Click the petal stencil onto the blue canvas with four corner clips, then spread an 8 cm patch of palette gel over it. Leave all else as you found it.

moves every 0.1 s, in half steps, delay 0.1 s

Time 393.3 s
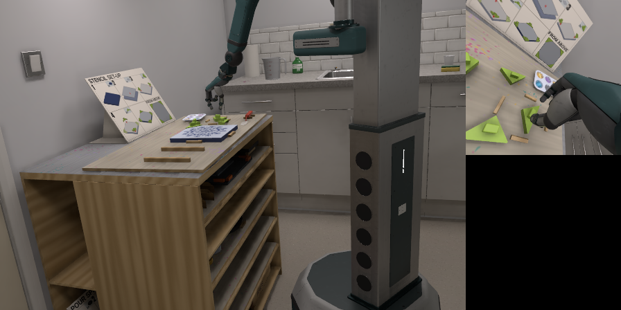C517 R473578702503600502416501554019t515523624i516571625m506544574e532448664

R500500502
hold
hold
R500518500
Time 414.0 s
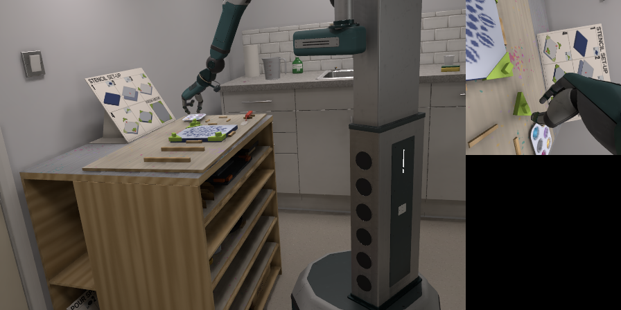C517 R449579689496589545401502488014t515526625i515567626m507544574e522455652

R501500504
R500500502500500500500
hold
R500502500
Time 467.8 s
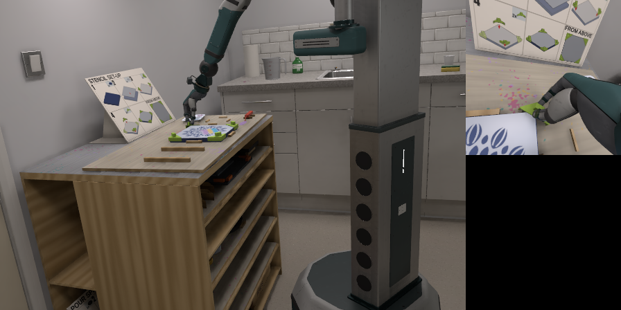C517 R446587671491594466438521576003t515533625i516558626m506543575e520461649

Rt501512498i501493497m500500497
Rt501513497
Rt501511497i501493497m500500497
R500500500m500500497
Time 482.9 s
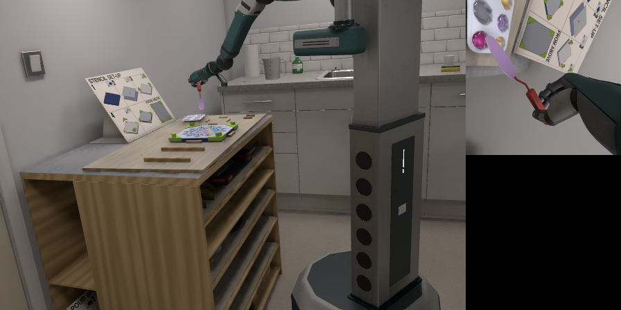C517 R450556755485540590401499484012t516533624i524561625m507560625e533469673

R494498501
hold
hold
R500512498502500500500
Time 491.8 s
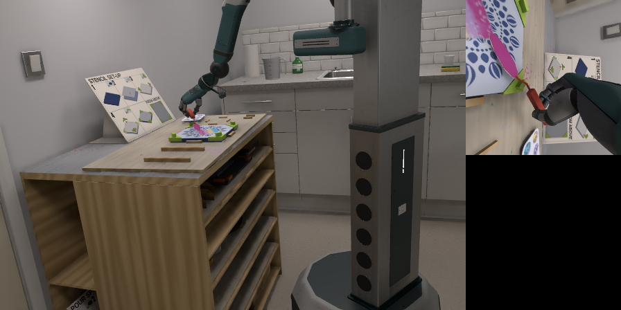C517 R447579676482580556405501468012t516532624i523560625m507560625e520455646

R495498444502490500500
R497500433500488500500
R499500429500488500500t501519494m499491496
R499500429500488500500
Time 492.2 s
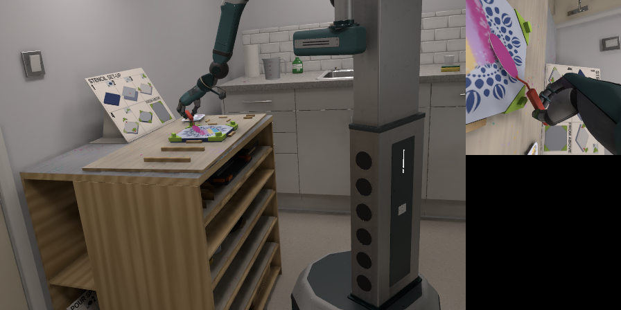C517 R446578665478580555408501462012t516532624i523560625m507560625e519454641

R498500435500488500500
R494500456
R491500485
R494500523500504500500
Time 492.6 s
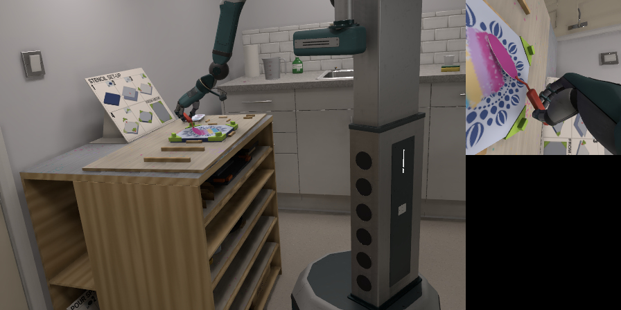C517 R445578654474580554410501455012t516532624i523560625m506560625e518453635

R500500553500510500500
R503500567500512500500
R503500569500512500500
R503500569500512500500
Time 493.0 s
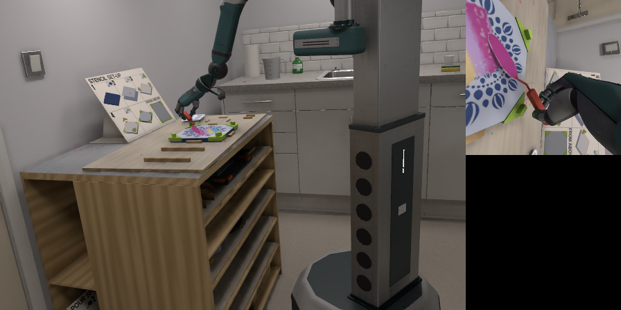C517 R445578665478580555408501461012t516532624i523560625m506560625e518454639

R504500564500510500500
R502498542500506500500
R501498518
hold
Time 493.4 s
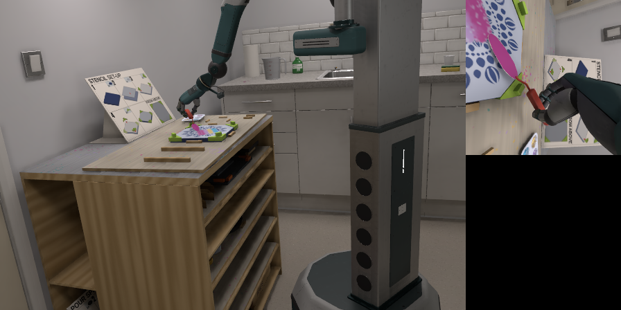C517 R445578675481581556406501467012t516532624i523560625m506560625e520455644

R500500502500500502500
hold
hold
hold
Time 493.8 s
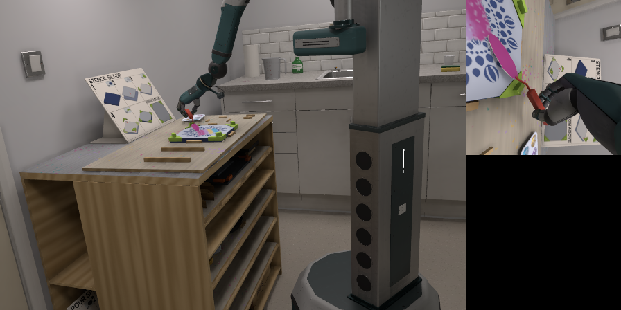C517 R445578676481580556405500467012t516532624i523560625m506560625e520455645

R502500500
R500480498502498500500
R495448495507494503500t500519493
R491430508511492504500
R491438536515496505500
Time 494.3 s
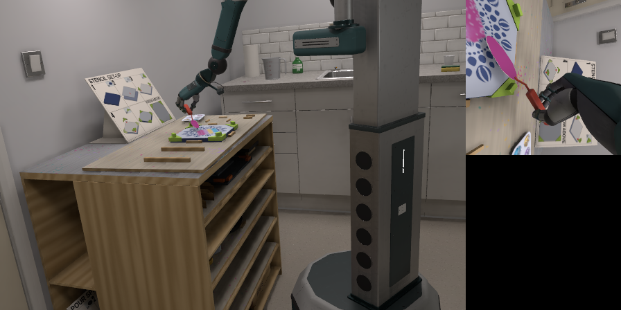C517 R445572675478578558406500465012t515532624i523560625m506560625e521452644

R489456569516500507500
R489476592516504507500
R491486602516506507500
R491490602516506507500
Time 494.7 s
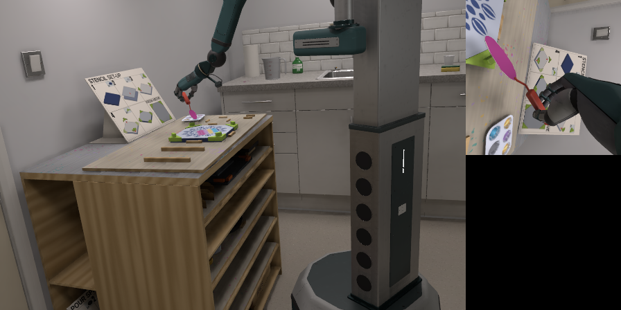C517 R442563690476570567406500466012t515532624i523560625m506560625e524448648

R491490603518506507500
R491492603518506507500
R491490603517506505500
R491490603517506505500
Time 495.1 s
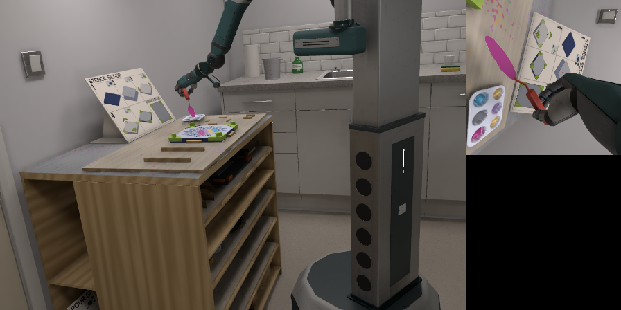C517 R440561712476560576405500470012t515532624i523560625m506560625e525454656

R491490602517506505500
R491492602517506505500
R491490602519506504500
R491490602519506504500
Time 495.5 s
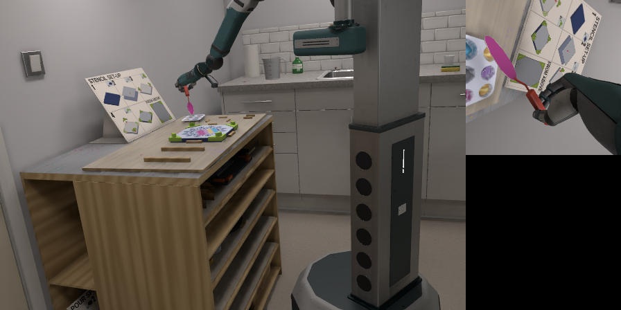C517 R438559734478550584403501474012t515532624i523560625m506560625e527464664

R490490600519506503500
R490492598519506503500
R492494575515504501500
R495498540508502500500
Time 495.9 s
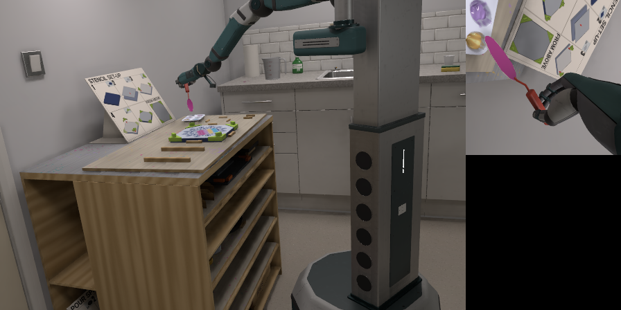C517 R436556755481538590402502478012t515532624i523560625m506560625e530478670

R498498513
hold
hold
hold
hold
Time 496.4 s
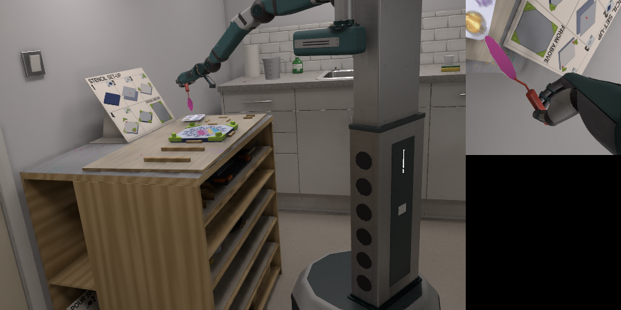C517 R436556758481536591402502479012t515532624i523560625m506560625e531484671

R500520490500500502500
R499542484501498504500
R500544488
R501530494
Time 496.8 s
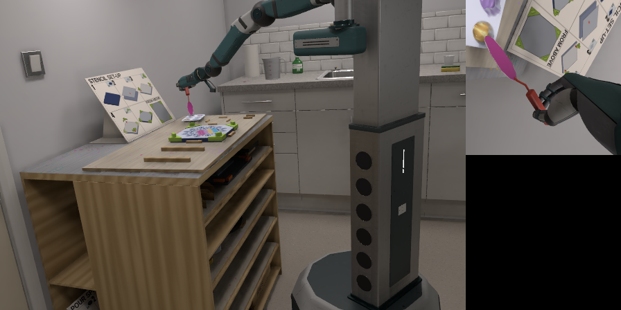C517 R436562756480536591402501478012t515532624i523560625m506560625e531489671

R504516497500500500500
R507506497
R505500495
R503498493
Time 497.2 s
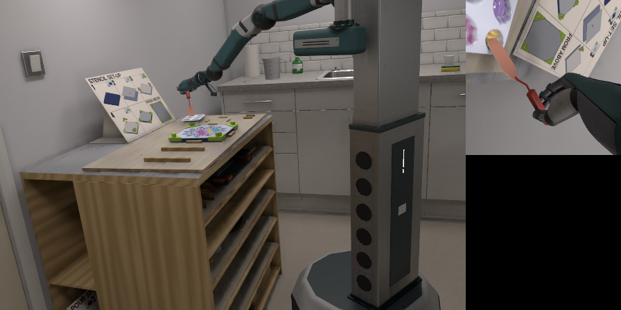C517 R437564755480536591402501478012t515532624i523560625m506560625e531490671

R499500492
R493500493500498500500
R491500498
R492500501
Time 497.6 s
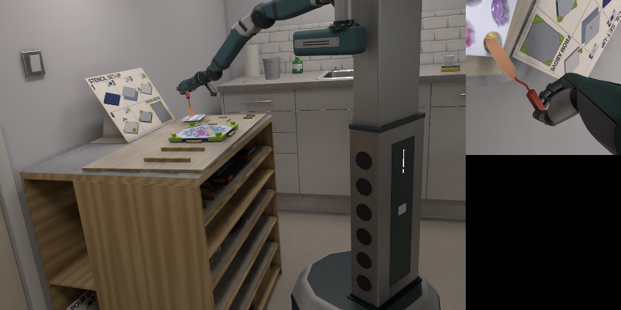C517 R436565754479536591403501478012t514532624i523560625m506560625e530489670

R495500505t502519494i499491497
R497498507
R503488506
R506474501498500500500
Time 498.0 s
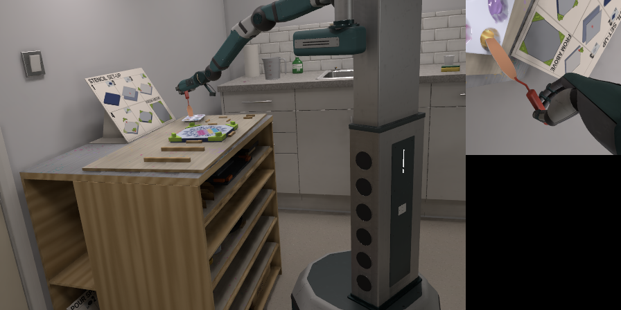C517 R435564755480536591403501478012t515532624i523560625m506560625e531491670

R507452493492502500500
R504438479487502498500
R504456444487498496500
R506486411487494496500
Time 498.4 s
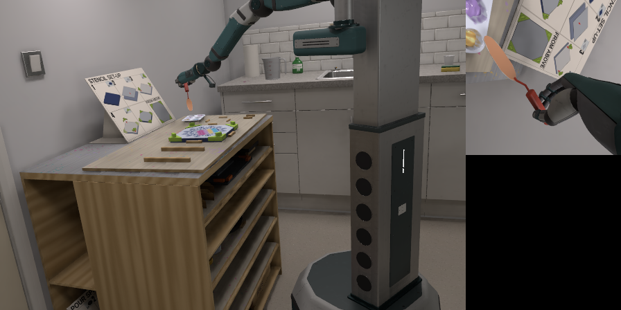C517 R436554752480541589402500478012t515532624i524560625m506560625e530478670

R506502395489492498500
R506506393489490498500
R508508393489490496500
R508506393489490496500
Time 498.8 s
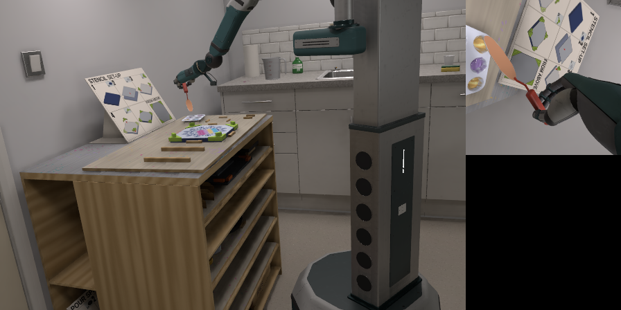C517 R437555730476548584404500472012t515532624i524560625m506560625e527463664

R506506391489490498500
R506508391489490498500
R506508391491488496500
R506506391491488496500
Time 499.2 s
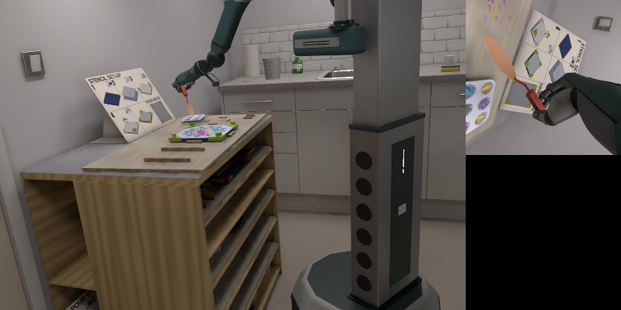C517 R438557707470555578406500465012t515532624i524560625m506560625e525453656

R506506391489488496500
R506508391489488496500
R504506391491488496500
R504506391491486494500
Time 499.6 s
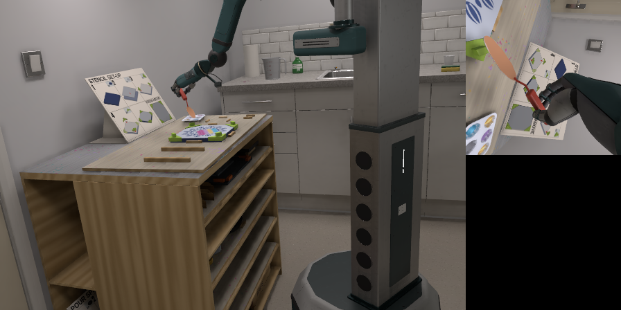C517 R439558684465561572410500457012t515532624i524560625m506560625e523447647

R506506391491486494500
R506508391491486494500
R505514397491488494500
R505526407488490492500
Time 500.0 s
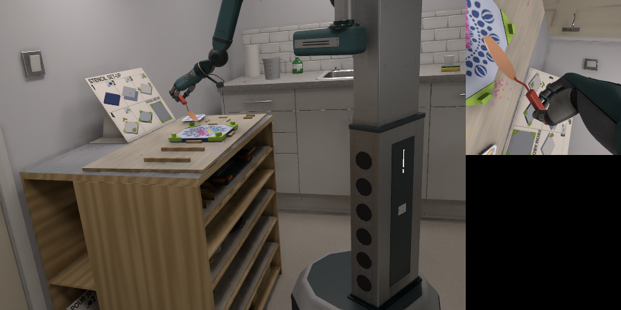C517 R440560661461566564414500448012t515532624i524560625m506560625e522443637

R506546446486500492500
R505558485486506492500
R504544501491506494500
R500520502495504497500t503519493m500491496
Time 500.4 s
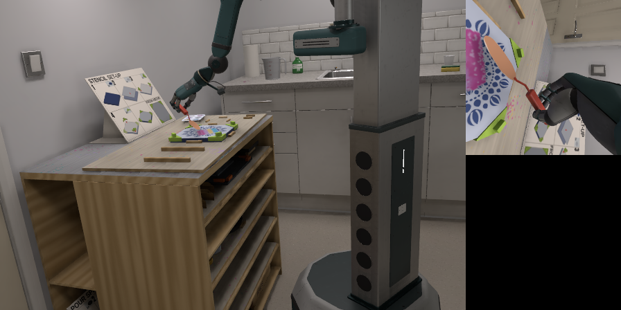C517 R442570652465574558414500448012t515532624i524560625m506560625e519447632

hold
hold
hold
hold
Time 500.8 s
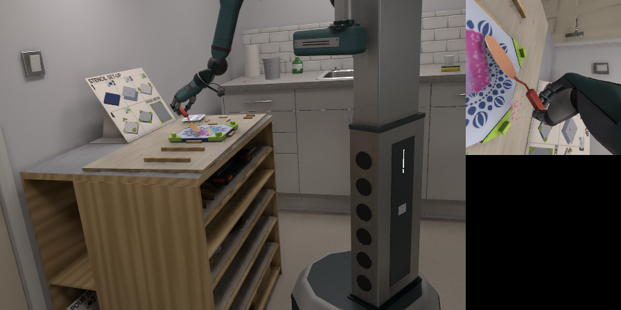C517 R442571652467575557414500449012t516532624i524560625m507560625e519449633

R505512503496504499500
R508524509493506495500
R507532513493508495500
R505530517493508495500
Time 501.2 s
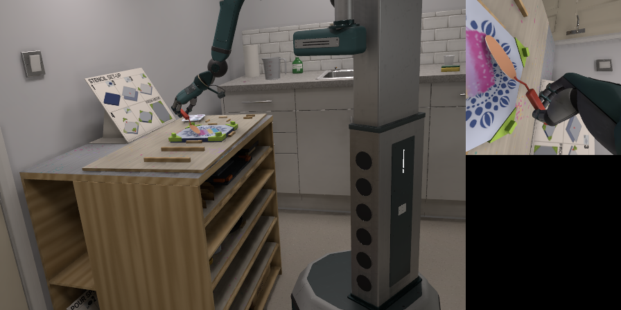C517 R443574654470577556412501452012t516532624i524560625m507560625e518450633

R506518533495510497500
R504504554498512498500
R504500564500512500500
R503500569500512500500
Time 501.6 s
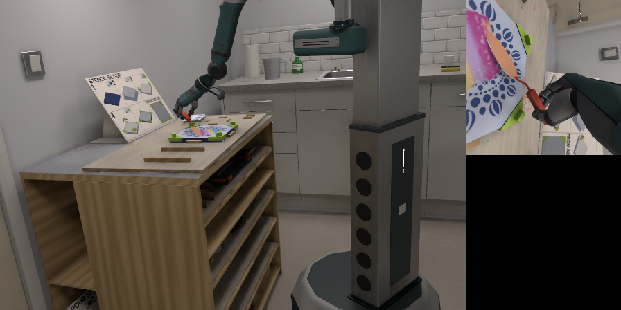C517 R444578662475580555409501459012t516532624i524560625m507560625e518454637

R503500567500512500500
R502498563500510500500
R497498539
R494500509
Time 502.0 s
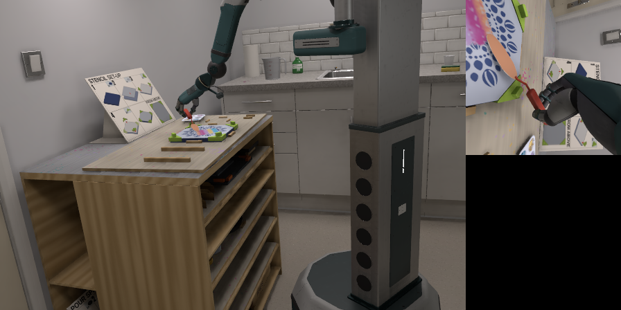C517 R444578675480580557406501466012t516532624i524560625m507560625e519455644

R495500474500496502500
R498500447500490500500
R498500435500488500500
R498500435500488500500
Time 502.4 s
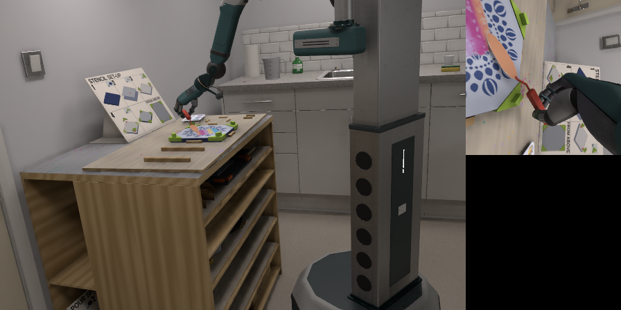C517 R443578668477579556408501462012t516532624i524560625m507560625e519455642

R498500435500488500500
R497498440500490500500
R496500458500492500500
R493500485
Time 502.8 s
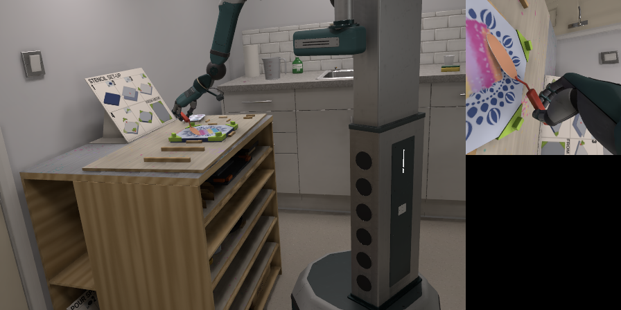C517 R442578655473579554411501455012t516532624i524560625m507560625e517454635

R494500523500504500500
R499500549498510500500
R502500563500512500500
R502498565500510500500
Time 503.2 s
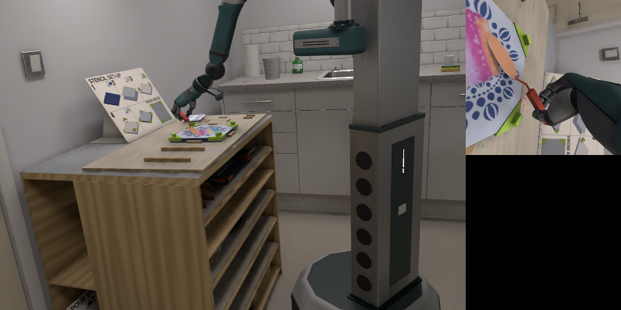C517 R442578661475580555409501458012t516532624i524560625m507560625e518454637

R502498565500510500500
R501500561500510500500
R499500537
R496500509
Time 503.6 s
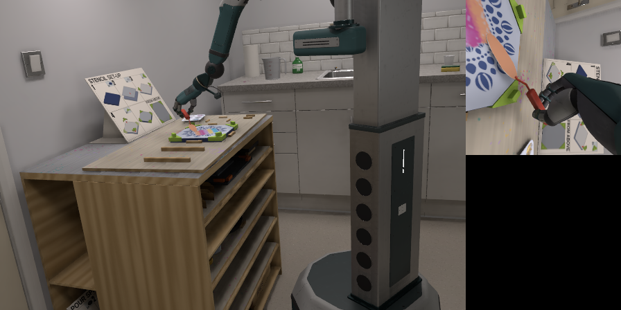C517 R442578674479580557406501465012t516532624i524560625m507560625e519456643

R495498474500496502500
R497500450500492502500
R499500439502488500500
R500500437502488500500
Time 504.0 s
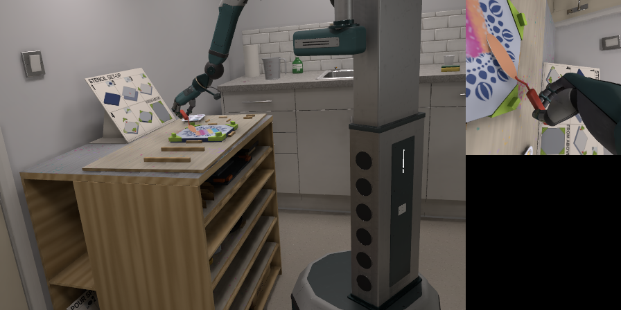C517 R441578667477579556408500461012t516532624i524560625m507560625e518456641

R500500437500490500500
R499494439500490500500
R496464458504490501500
R498436480507490505500
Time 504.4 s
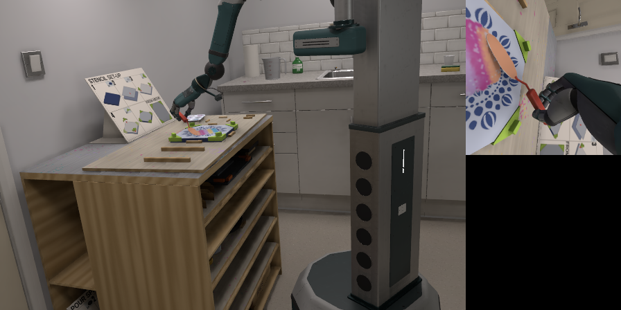C517 R440577655472579555411501454012t516532624i524560625m507560625e517454635

R522440510505500503500
R549462535500508500500
R567488554496516499500
R577506563491522498500
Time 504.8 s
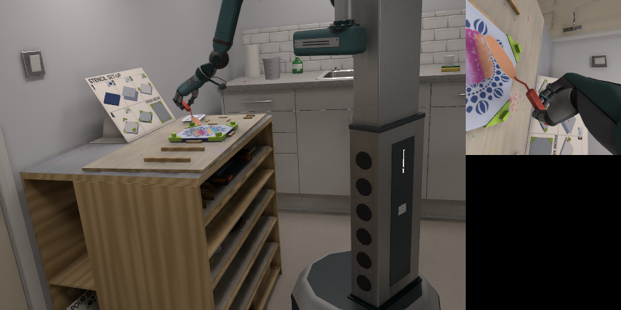C517 R447566658472577557411500455012t516532624i524560625m507560625e521444635

R582516568491524496500
R583516570491524496500
R583516570491526498500
R584516569491526498500
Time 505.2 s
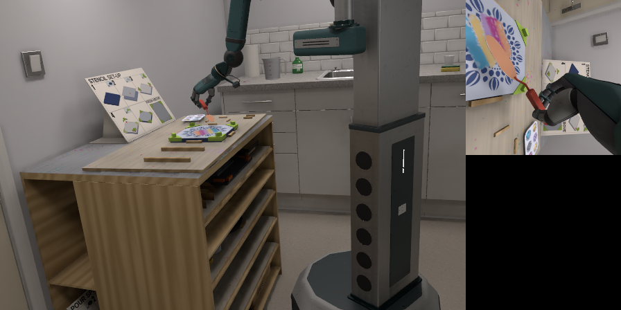C517 R464569671483582555404500471012t516532624i524560625m507560625e525441643

R584514569491528498500
R583514570491528498500
R583514570492530500500
R580514566492528500500t501519494
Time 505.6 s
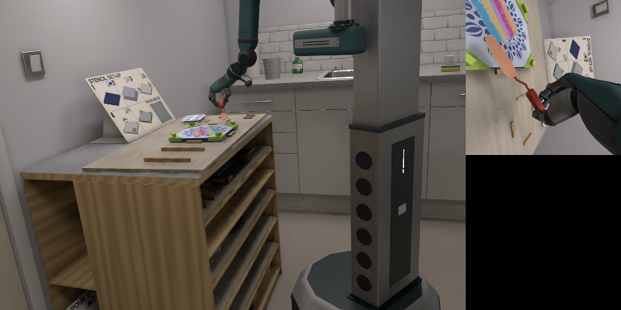C517 R484573686495586551400499493012t516532624i524560625m507560625e531440655

R551510543496518499500
R520504519
hold
hold
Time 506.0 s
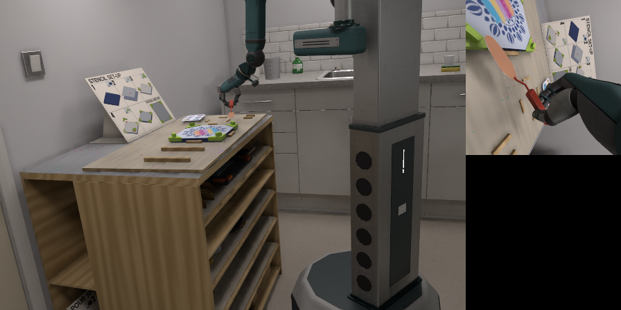C517 R490574691500587549400499501012t516532624i524560625m507560625e534440659

hold
hold
R500500502
hold
